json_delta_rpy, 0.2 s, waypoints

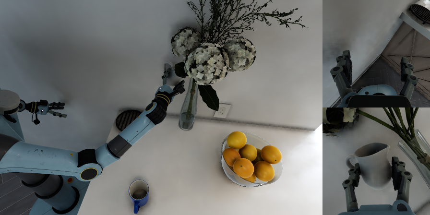R 752 -286 347, 86 50 9, 41 -59 -70, 70. L 288 172 15, 81 -21 -54, -11 -97 21, 104. Camera 284 -757 819, 45 53 -72, 78 -62 3

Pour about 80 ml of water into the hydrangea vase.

{"right": {"position": {"x": -0.5, "y": 0.0, "z": 2.1}, "rotation": {"roll": 0.1, "pitch": -0.1, "yaw": 0.0}, "grip": 0.53}, "left": {"position": {"x": -0.3, "y": 0.1, "z": 0.0}}}
